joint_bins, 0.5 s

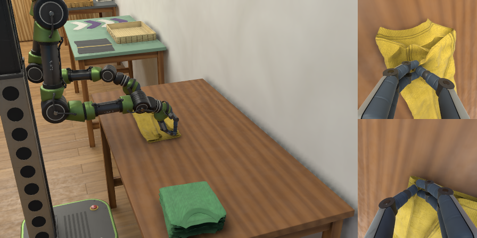R joints -1 -12 103 23 -30 145, 534 -191 29, 41 0 -91, -86 -34 -38, 0, tips 0 -7 146, 12 6 147, -12 5 147. L joints -17 -21 113 1 -31 169, 457 122 43, 38 0 -93, 85 -40 35, 0, tips 0 5 146, 12 -5 148, -12 -1 146. Torso joints 671. Base. Camera 62 -1770 876, 27 86 -43, 95 -31 -3

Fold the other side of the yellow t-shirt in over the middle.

129 127 128 132 130 124 0 128 128 128 128 128 128 128 128 128 124 126 130 124 127 131 0 128 128 128 128 128 128 128 128 128 128 128 128 128
